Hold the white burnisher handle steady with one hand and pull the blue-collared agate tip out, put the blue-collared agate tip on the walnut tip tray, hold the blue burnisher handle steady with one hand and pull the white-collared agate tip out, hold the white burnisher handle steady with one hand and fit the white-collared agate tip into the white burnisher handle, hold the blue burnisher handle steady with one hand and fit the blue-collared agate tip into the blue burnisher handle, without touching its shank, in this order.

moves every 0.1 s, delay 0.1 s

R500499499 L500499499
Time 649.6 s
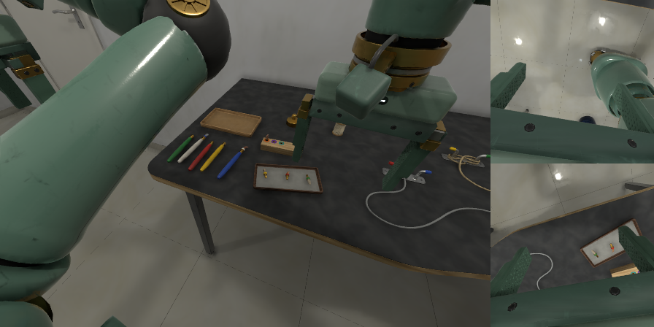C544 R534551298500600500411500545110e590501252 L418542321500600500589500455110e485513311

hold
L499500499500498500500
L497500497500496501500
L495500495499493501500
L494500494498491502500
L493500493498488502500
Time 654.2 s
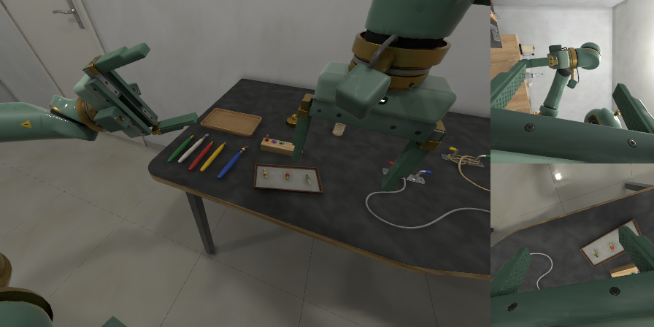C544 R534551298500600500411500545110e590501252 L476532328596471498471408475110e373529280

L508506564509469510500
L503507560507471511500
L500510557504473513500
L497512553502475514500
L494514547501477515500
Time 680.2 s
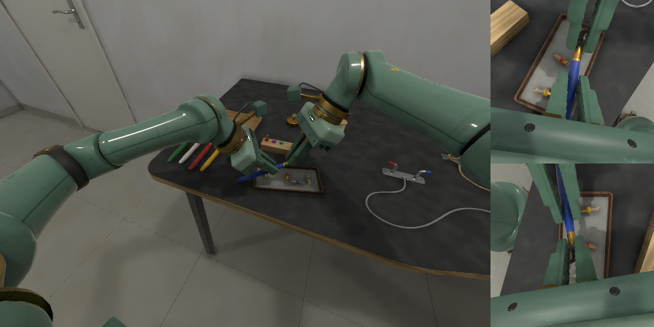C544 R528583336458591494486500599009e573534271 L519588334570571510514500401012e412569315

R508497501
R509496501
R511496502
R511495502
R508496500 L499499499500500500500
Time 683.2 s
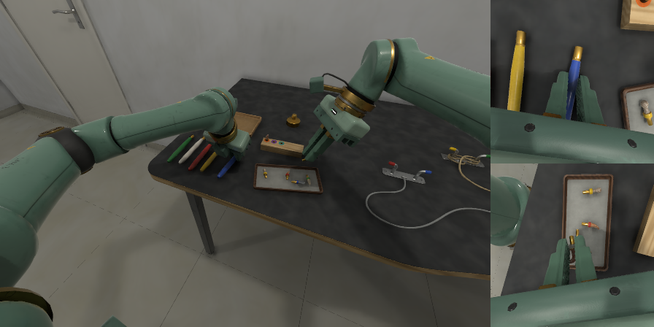C544 R537579335459591494486500599009e580531268 L494602359518592535589500454012e416562319

hold
hold
hold
L500500499500500500510
L500500499500500500507
hold
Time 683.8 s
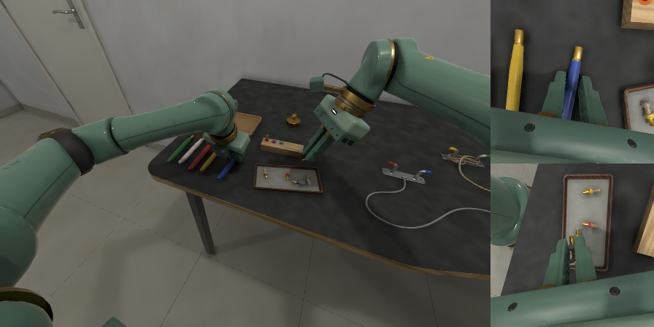C544 R537579335458591494486500599009e580531268 L494602359518592535589500453020e416562319

L500499500
L500494500
L500485499
L493480502500499499500
L483480509
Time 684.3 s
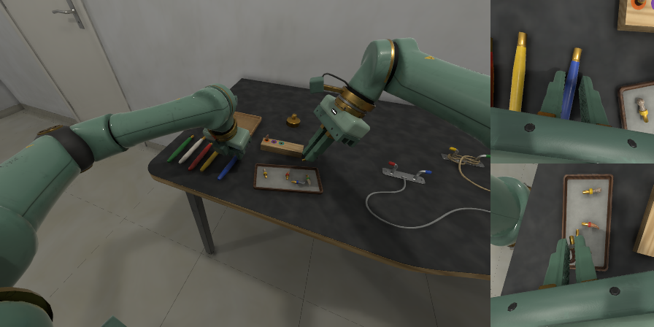C544 R537579335458591494486500599009e580531268 L493597360518592535589500454019e415559319

L472487514501498500500
L463495518501497500500
L459499521501497499500
L458501521501497499500
L461501519501497500500
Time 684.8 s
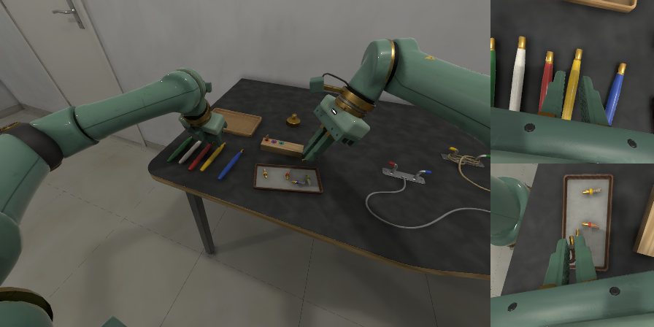C544 R537579335458591494486500599009e580531268 L474594370518591537591499458019e402556314

L468501516501497500500
L477500512
L485500507501499500500
L492499503
L497499501
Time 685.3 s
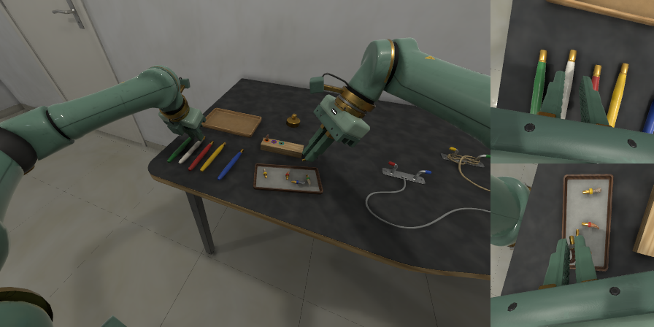C544 R537579335459591494486500599009e580531268 L462594376517591539592500461019e397554310

hold
hold
L500505499500499500500
L500511500
L500515500500499500500
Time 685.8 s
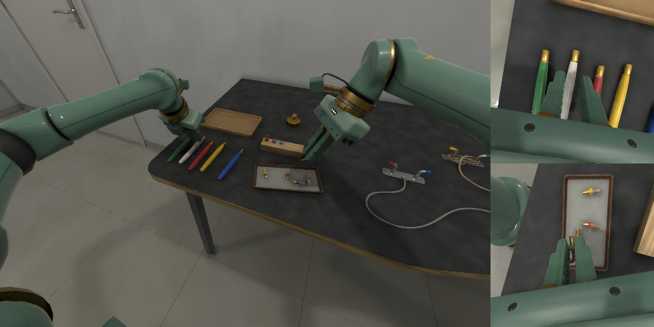C544 R537579335459591494486500599009e580531268 L462598376516591539592500462019e397555310

L500514500
L500509500
L500505499
hold
hold
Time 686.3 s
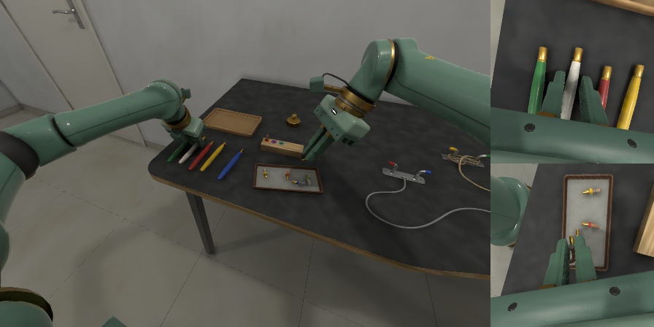C544 R537579335459591494486500599009e580531268 L462602376516591539593500462019e397557310

hold
L500499499500500500480
hold
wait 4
L500489500
L503480498501501500500
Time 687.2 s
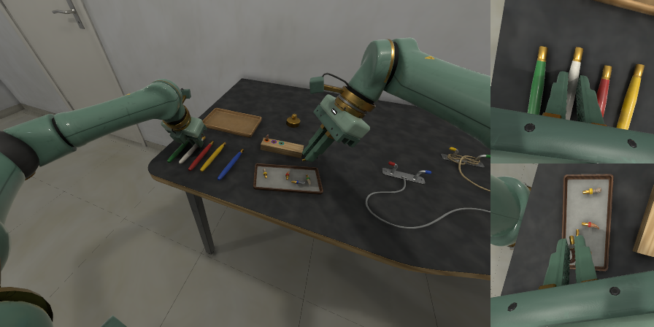C544 R537579335459591494486500599009e580531268 L462602376516591539593500462012e397556310

L513480491502506498500
L523485483503512497500
L529490479503515496500
L533494476503517495500
L534496475503518495500
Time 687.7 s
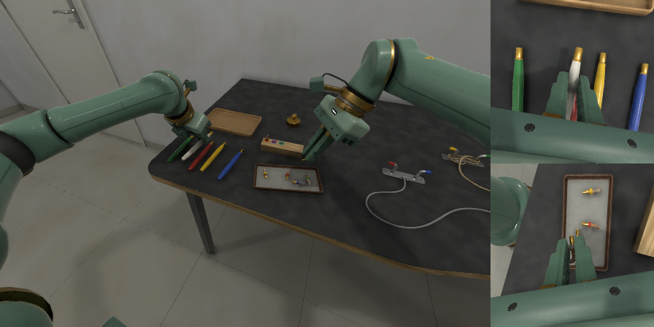C544 R537579335458591494486500599009e580531268 L473593369527588539584498446012e397556310

L534496475504518495500
L534496475504518494500
L534496475503518495500
L534496475503518495500
L533495475504517495500
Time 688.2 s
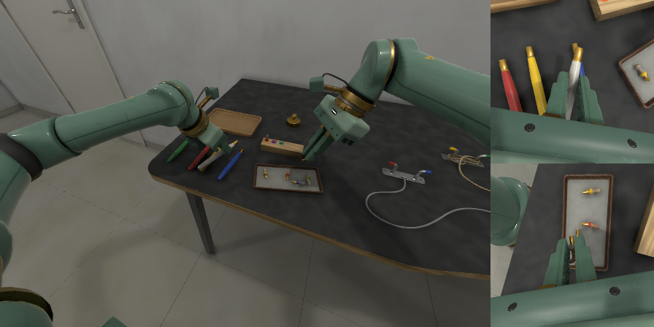C544 R537579335459591494486500599009e580531268 L492591355548582532561496421012e400559311

L533495474504517495500
L533496474503518495500
L533496474503518495500
L532496475504517495500
L527496478503515495500
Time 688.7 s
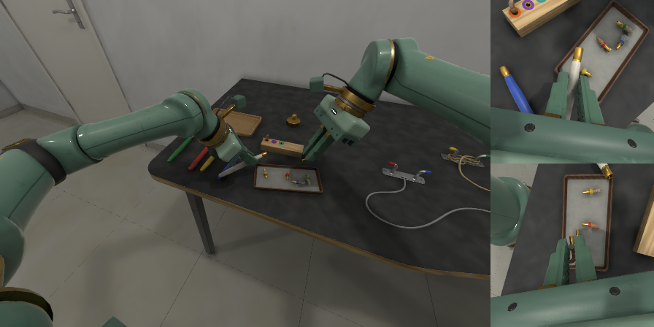C544 R537579335459591494486500599009e580531268 L510589341564575519531498405012e407565314

R500500500 L522496482502512496500
R499503504 L515497487502508498500
R497506508500501500500 L509498492501505499500
R492507506
R487506502
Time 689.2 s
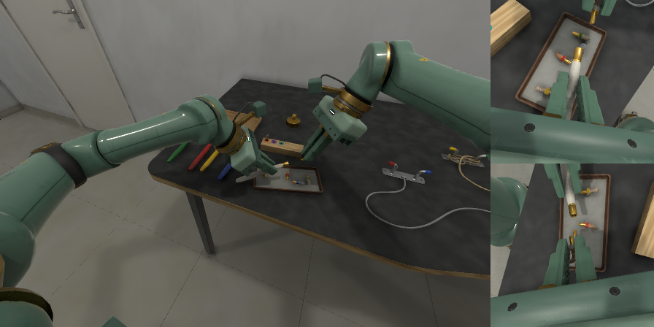C544 R536581337458591494487500599009e575533270 L519588334570571510514500401012e412568315

R489503499
R494501499
hold
R499500499
hold
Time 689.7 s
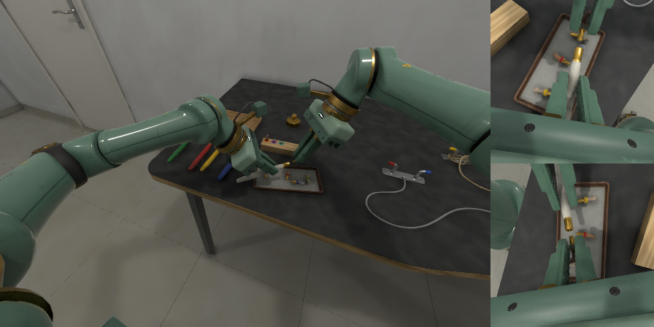C544 R532582337459591495487500599009e574534270 L519588334570571510514500401012e412567315

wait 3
R498500499
R497500499
R496501499
R496501499
R497500499
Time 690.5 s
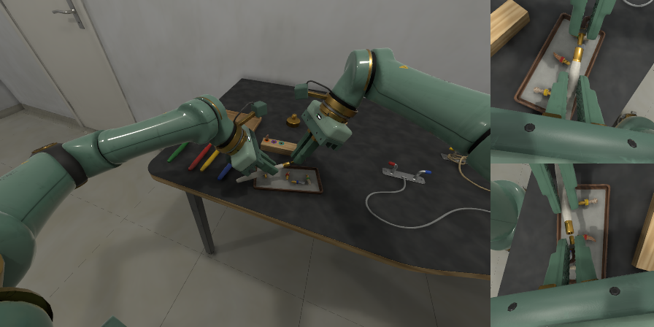C544 R531583337459591495487500599009e574534270 L519588334570571510514500401012e412567315

R497500498
R496500498
R497500499
hold
hold
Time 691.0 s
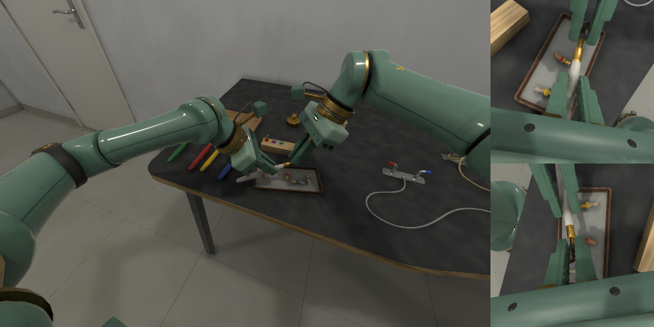C544 R530583337459591495487500599009e574534270 L519588334570571510514500401012e412567315

hold
R497501499
R494502499500500501500
R492503499500500502500 L501499499
R491503498
R492503498505498502500
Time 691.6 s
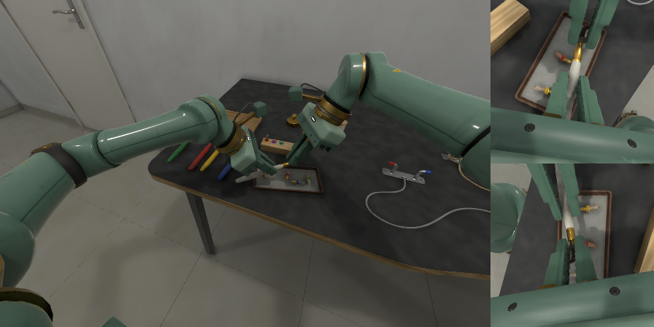C544 R528584337458591495487500599009e574535270 L518589334569572510515500401012e412567315

R492503497510495503500
R493502497514494504500
R494501497516494504500 L504497499501500498500
R494501497516493504500
R494501497514494503500
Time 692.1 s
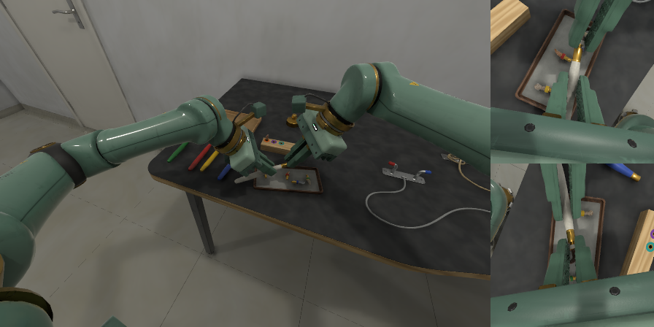C544 R527585336454588514478474594009e587538265 L518588334569572510514500401012e411567315

R496501498508496502500
hold
hold
R495501498
R494502498500499502500
hold
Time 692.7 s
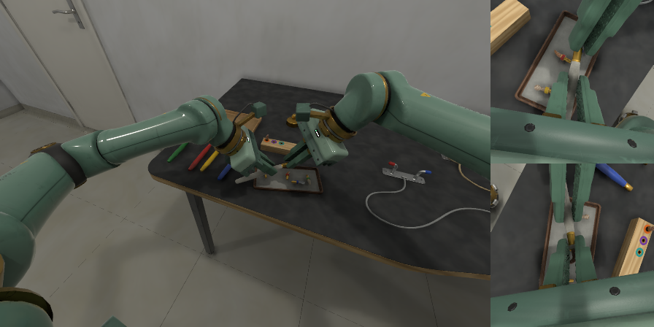C544 R527585336453586519476467591009e590540264 L518589334569572511515500401012e411567315

R495501498
R498499498500499500500
R502497499500499499500
R503497499500500499500
R503498500500500499500
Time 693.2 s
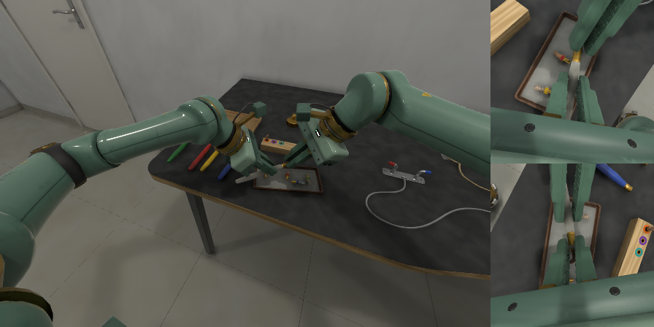C544 R527584336453586519475466591009e591539263 L519588334570571511515500401012e412568315

R503498500500500499500
hold
hold
R501499500500500499510
R501499500500500499508
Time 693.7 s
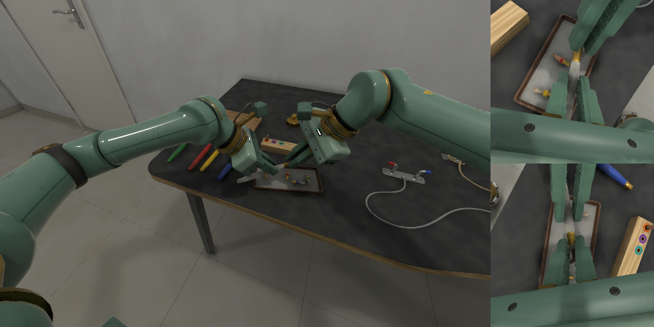C544 R528584336454587518474467591014e590539264 L519588334570571511515500401012e412568315

hold
hold
R502495498
R505486495500500501500
R507485495498502503500 L497499502500498500500
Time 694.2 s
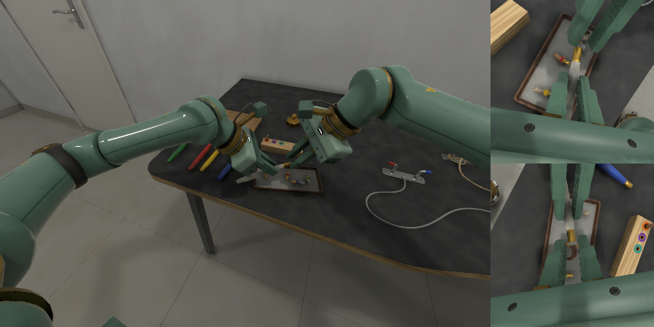C544 R529582335454587519475467591017e592537263 L519588334570571510514500401012e412568315

R506492496494505506500 L492500506499496501500
R505500499491507508500 L485501511498492502500
R505505501490508509500 L478502517497488503500
R504507500489509510500 L474502520497486504500
R504508500489509511500 L471502522497485504500
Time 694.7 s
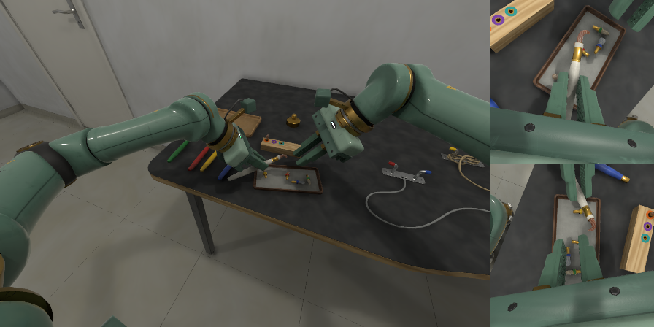C544 R532582335443581512491480598017e593541262 L510589341564574519531497405012e406564313

R505509501489509511500 L470502522497485504500
R505508502490509510500 L469503522497484505500
R504512501491508509500 L469503523497483505500
R503517500492506507500 L470503522497484505500
R502519501495504504500 L470502522497484504500
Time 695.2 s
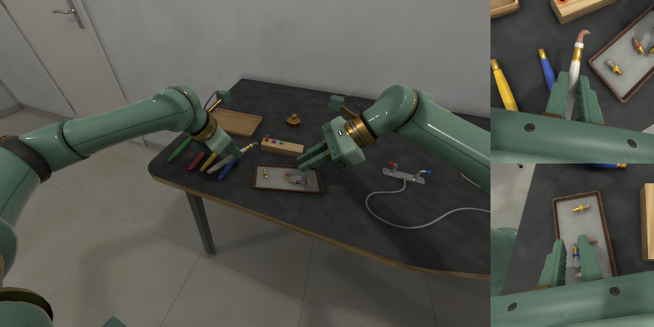C544 R535588336431572507509498600017e592549262 L493591354550581531559496419012e399559311

R500517500 L469502522497484504500
R499512499 L468502522497484505500
L469502521496484505500
R500500500500500500500 L469503521496484504500
L469503522497484504500
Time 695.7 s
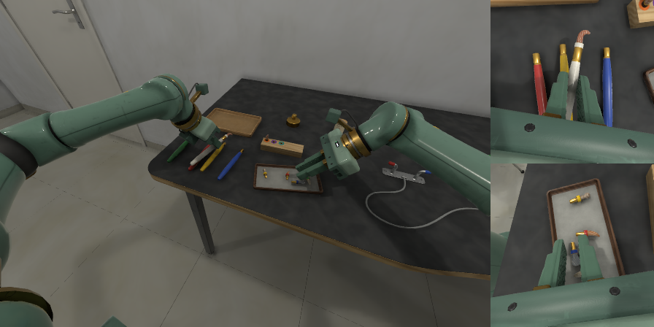C544 R535594336430571507510500599017e591552262 L476593366532587538580496441012e396556310

L469503521497484505500
L469506521497484505500
L475511516498487504500
L487517508499493502500
L496517502
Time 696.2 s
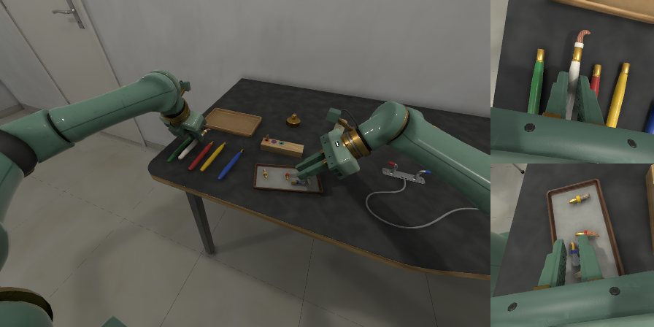C544 R535594336430571507510500599017e591552262 L463598376517591539593499462012e397556310

L499511500
L500504500
L500501499
hold
hold
hold
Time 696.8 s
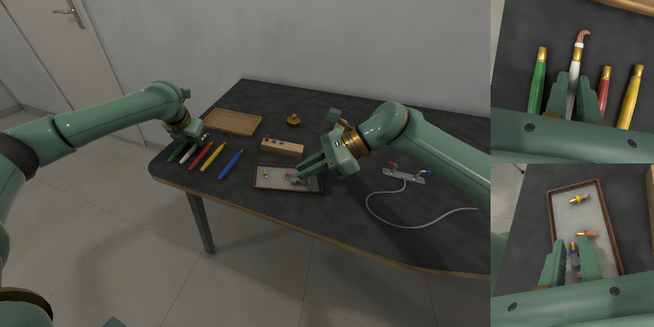C544 R535594336430571507510500599017e591552262 L462602376516590539593500462012e397557309

L500499499500500500510
L500499500500500500507
hold
hold
L500495499
L500486499
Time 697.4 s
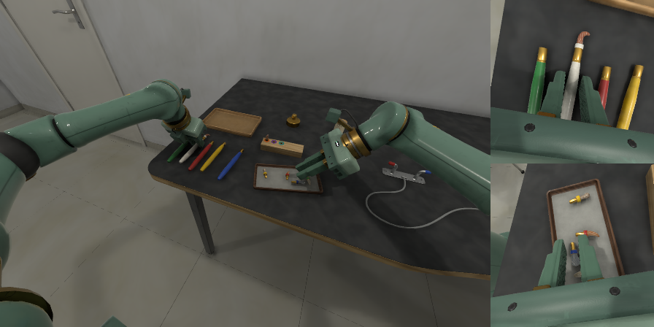C544 R535594336430571507510500599017e591552262 L462602376516591539593499462019e397557309

L506480496
L517480490500501500500
L528486485500503500500
L536495481500503501500
L541500478500503501500
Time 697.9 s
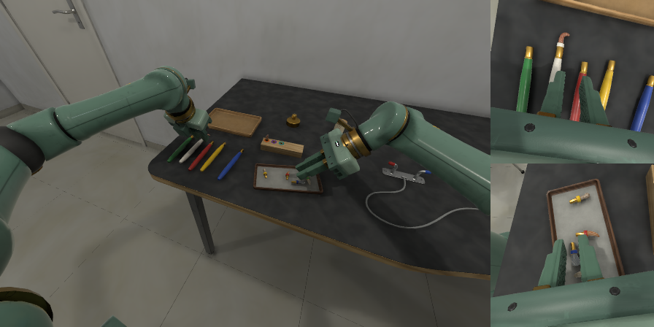C544 R535594336430571507510500599017e591552262 L471593371517591539592500460019e402556313

L542501477500504500500
L538501479500504500500
L532500483500503500500
L524500487
L514500491
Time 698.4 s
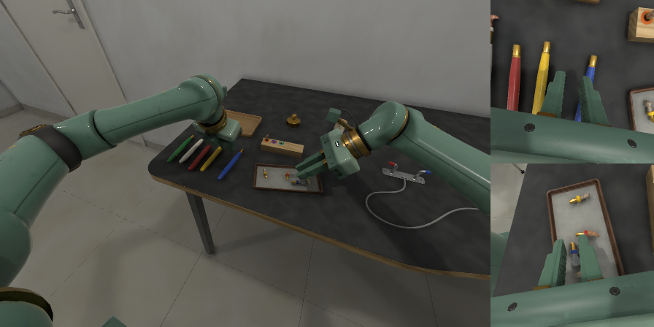C544 R535594336430571507510500599017e591552262 L491594361519591538589501454019e414560319

L507500495500501500500
hold
hold
hold
R500508498 L500505499500500499500
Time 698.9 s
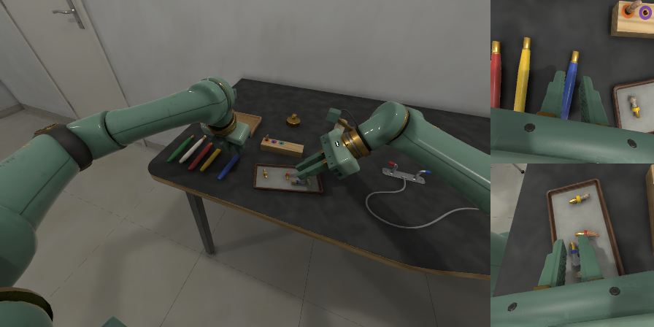C544 R535594336430571507510500599017e591552262 L494594359519591537589501454019e415560320

R500515496 L500512499
R500515497 L500515499
R500510499 L500514499
R500506499 L500509499
R500503499 L500504500
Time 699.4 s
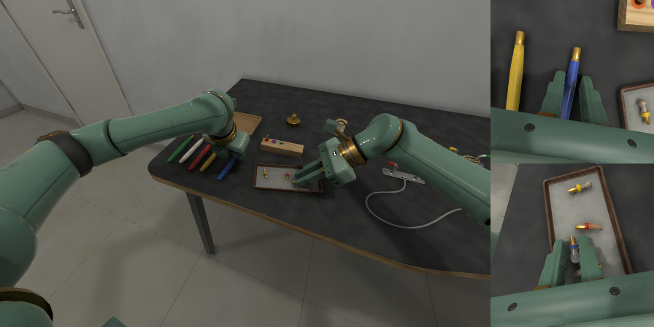C544 R535601335430571507510500599017e591556261 L494602359520591537589500454019e415563318

R500501500 L500502499
hold
hold
R499499499500500500483 L500499500500499500480
hold
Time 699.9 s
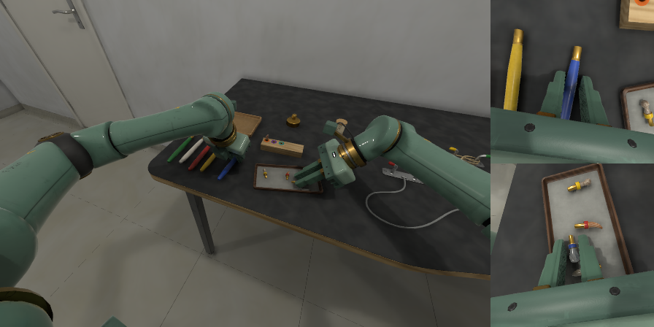C544 R535601335430571507510500599017e591556261 L494602359519591537589500454014e415564318

hold
hold
hold
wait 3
R502490499 L500490499
R504480499500499499500 L500481498501502500500
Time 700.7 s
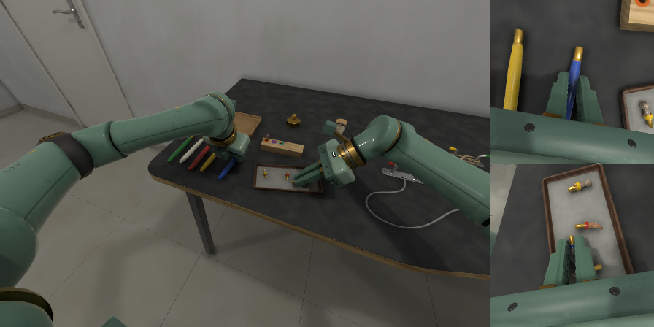C544 R535600335430571507510500599009e592555261 L495602359519591537589500454012e415563318

R505475500500496495500 L504480494502506498500
R503476501500494490500 L510484491502510496500
R501478503500492487500 L513489488502514496500
R502480504501490485500 L514493486503516496500
R501481503500490485500 L515496485504516495500
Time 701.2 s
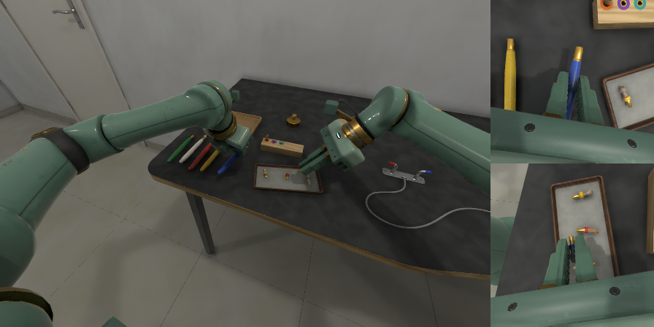C544 R537588336441581501500499600009e585541266 L499593355530588537580498439012e413562318

R500482503500491486500 L515496485504516494500
R494488502500493489500 L514496485503516494500
R488496499500496493500 L514496484503516495500
R489500499501498497500 L515495485504516495500
R493501499 L515496484503516495500
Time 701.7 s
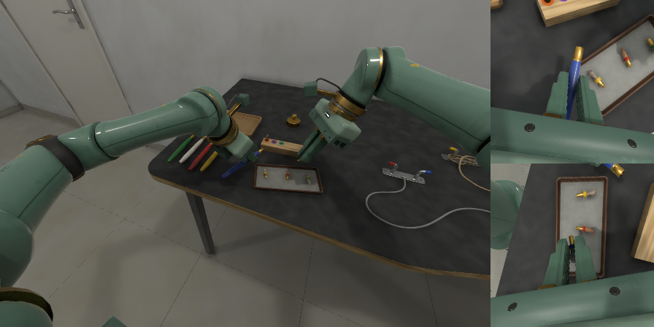C544 R534582337459591494487500599009e575533270 L507591347549582530557496418012e411565316

R496500499 L514495484503516495500
L514495484503516495500
L514496484504516495500
L514496484504516495500
L512496486503514496500
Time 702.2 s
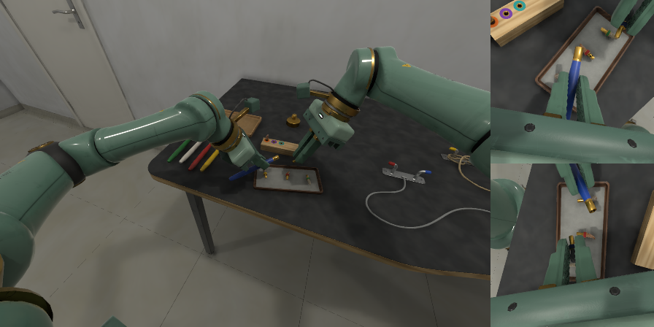C544 R533582337459591495486500599009e575533270 L515589338564575518530498404012e411568315

L509496489502511496500
L506498492501507497500
L503499495501505499500
L501499498
L501499499
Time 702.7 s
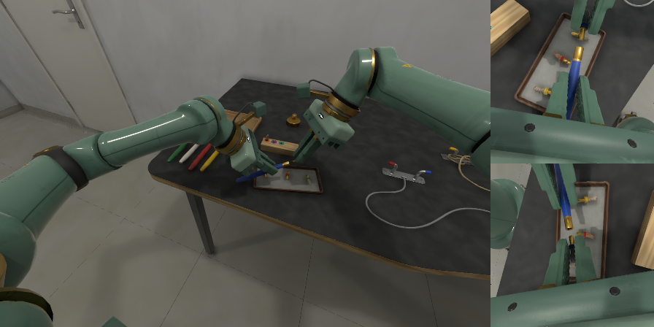C544 R533582337459591495486500599009e575533270 L519588334570571510514501401012e412569315

L500499499
hold
hold
hold
R499499498
R497499497500501500500
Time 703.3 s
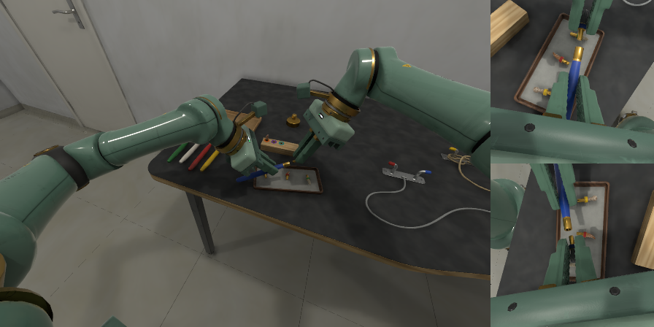C544 R532582337459591495486500599009e575533270 L519588334570571510514501401012e412569315

R496499498
R496500499
R496501499
R497501499
R497500499
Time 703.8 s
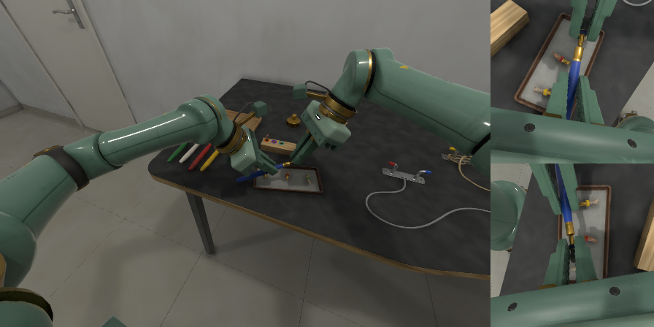C544 R531583336459591495487500599009e575534270 L519588334570571510514501401012e412569315

R496500499
R497500499
hold
R499500499
hold
L501499499500500499500
R496500499500500501500
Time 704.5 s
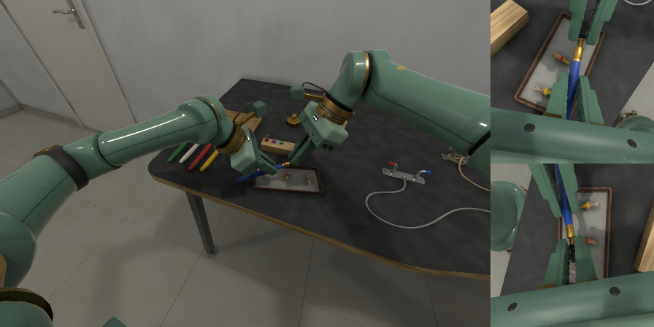C544 R530583336459591495487500599009e575534270 L519588334570571510514500401012e412569315

R494502498
R492503498500500502500 L501499499
R490503498501499502500
R491503498505497502500
R491502497510496503500
